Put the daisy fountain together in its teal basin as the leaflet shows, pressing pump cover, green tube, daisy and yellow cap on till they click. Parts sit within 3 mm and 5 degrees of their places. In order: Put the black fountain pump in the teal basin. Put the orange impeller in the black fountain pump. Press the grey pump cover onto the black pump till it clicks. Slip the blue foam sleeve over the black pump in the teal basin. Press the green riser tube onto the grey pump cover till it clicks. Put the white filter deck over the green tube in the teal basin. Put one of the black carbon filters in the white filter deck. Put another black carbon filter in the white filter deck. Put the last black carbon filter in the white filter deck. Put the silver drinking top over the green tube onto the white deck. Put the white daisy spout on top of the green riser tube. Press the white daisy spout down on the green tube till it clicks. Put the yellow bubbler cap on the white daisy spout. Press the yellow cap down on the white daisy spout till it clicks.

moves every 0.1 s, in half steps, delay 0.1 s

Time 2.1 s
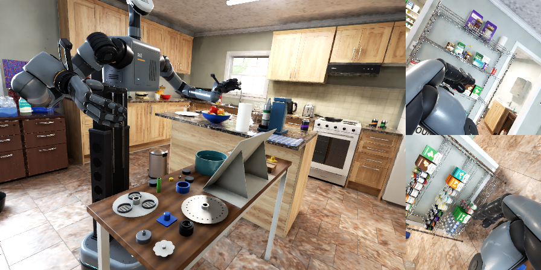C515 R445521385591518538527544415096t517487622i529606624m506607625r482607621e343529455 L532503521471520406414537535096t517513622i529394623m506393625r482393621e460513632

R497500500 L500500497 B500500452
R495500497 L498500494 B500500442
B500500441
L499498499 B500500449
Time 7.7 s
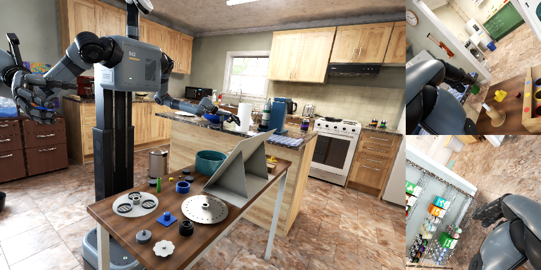C515 R411521378597518516507545411096t517487622i529606623m506607625r482607621e328529470 L551567570542591501410542512096t517513622i529394623m506393625r487460573e429533613

Lr500500494
hold
R504498499501500498500
R512494497506502492500
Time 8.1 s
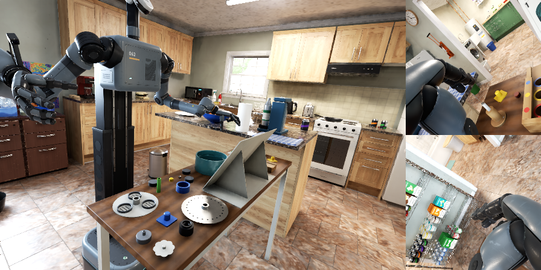C515 R412521378597517516507545411096t517487622i529606623m506607625r482607621e328529469 L551567570542591501410542512096t517513622i529394623m506393625r487460567e429533613

R519488494514506483500e504502493
R527482494520508475500e504502491
R535476492525508470500e508506485
R540470488533508463500e513510482
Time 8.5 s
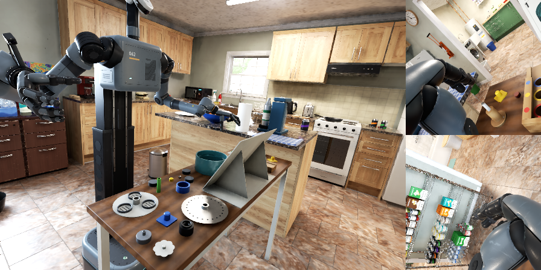C515 R418516376599498512512555418096t517487622i529606623m506607625r482607621e329530467 L551567570542591501410542512096t517513622i529394623m506393625r487460567e429533613

R546468485541510457500e515510479
R549468482549510452500e516510477
R548470480556510448500e517510474
R551472475565510444500e521512473
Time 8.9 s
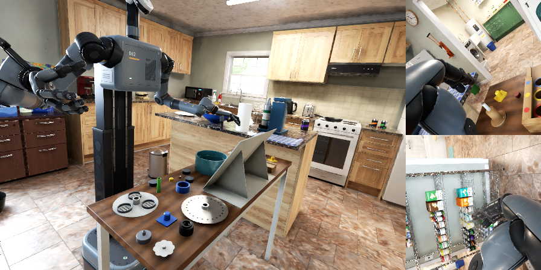C515 R428508371592460497530574441096t517487622i529606623m506607625r482607621e333532462 L551567570542591501410542512096t517513622i529394623m506393625r487460567e429533613

R550478473572508441500e523512470
R552486472581506441500e522510469
R554498472587504441500e524510468
R555512474593502441500e526508467
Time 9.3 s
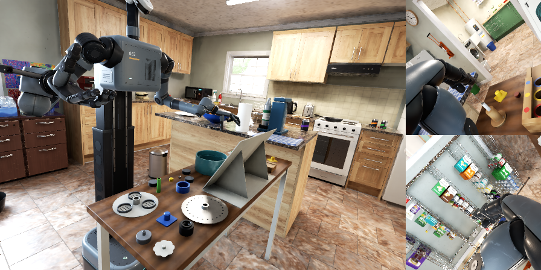C515 R439504364566436460564575486096t517487622i529606623m506607625r482607621e339535454 L551567570542591501410542512096t517513622i529394623m506393625r487460567e429533613

R558526477598500442500e525506465
R561538482601498446500e527504465
R565550487604498449500
R568560497604500451500
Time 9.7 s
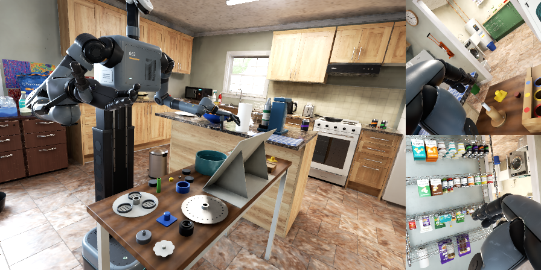C515 R451513358542461418589533530096t517487622i529606623m506607625r482607621e345536447 L551567570542591501410542512096t517513622i529394623m506393625r487460567e429533613

R569570507604502455500
R567576516603502460500
R566578525599504463500e525494464
R561578532597508468500e522492462
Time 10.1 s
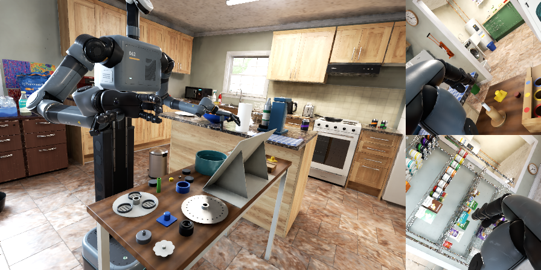C515 R466532361536520409592476531096t517487622i529606623m506607625r482607621e352537440 L551567570542591501410542512096t517513622i529394623m506393625r487460567e429533613

R552576535590510474500e521492467
R547574540583512478500e521492471
R541570542576514482500e519492474
R533564542569516486500e518490476
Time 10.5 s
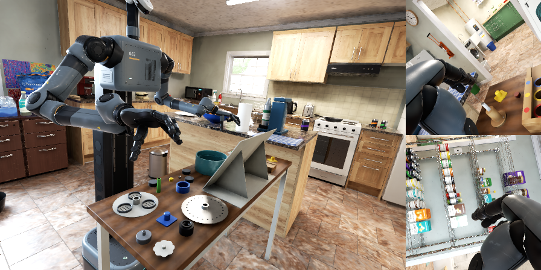C515 R477550370535566433586449496096t517487622i529606623m506607625r482607621e357536434 L551567570542591501410542512096t517513622i529394623m506393625r487460567e429533613

R526558538562518490500e515492479
R519552536552516493500e513492482
R513542532542514494500e510494485
R510534526536514496500e511494486
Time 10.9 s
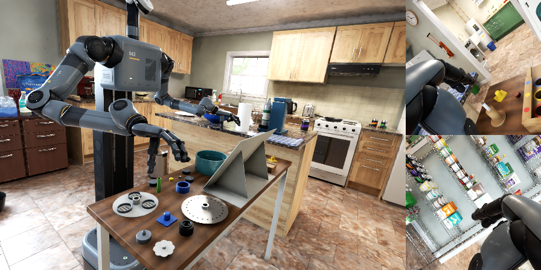C515 R482562379533585460580452464096t517487622i529606623m506607625r482607621e360534430 L551567570542591501410542512096t517513622i529394623m506393625r487460567e429533613

R508528519529512498500e509494489
R506520513518508499500e506496492
R502512508510506499500e503498495
R499504504504502501500e501498498
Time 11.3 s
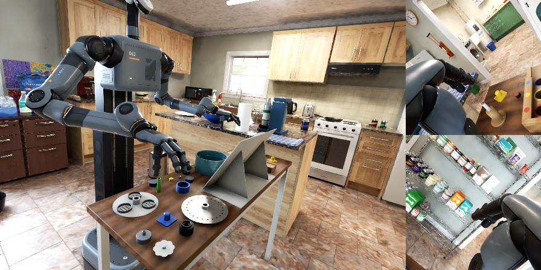C515 R483567382532590472576458451096t517487622i529606623m506607625r482607621e362534429 L551567570542591501410542512096t517513622i529394623m506393625r487460567e429533613

hold
hold
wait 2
Rr501485502
Rr504457493
